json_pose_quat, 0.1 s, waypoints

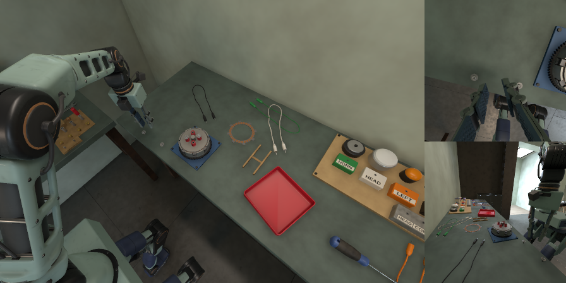R 456 298 107, 0 0 -100, 53 -85 0, 29. Base. Camera 316 -253 689, 35 41 -84, 66 -75 -9
{"arm": {"position": [0.456, 0.298, 0.107], "rotation": [0.001, 0.962, 0.273, 0.001], "gripper": 0.029}, "base": [0.000, 0.000, 0.000]}

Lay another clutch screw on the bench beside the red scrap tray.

{"arm": {"position": [0.509, 0.160, 0.121], "rotation": [0.003, 0.963, -0.271, -0.002]}}
